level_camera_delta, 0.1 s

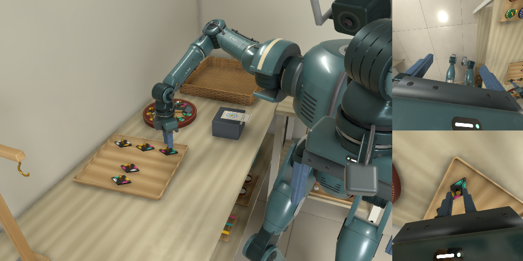R -135 701 961, -1 100 1, 44 1 -90, 24. L 171 323 271, 0 100 0, -74 0 67, 110. Base. Camera 749, -2 56 83, 100 4 0

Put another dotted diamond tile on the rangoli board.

R499515499 L500500500 B500500500
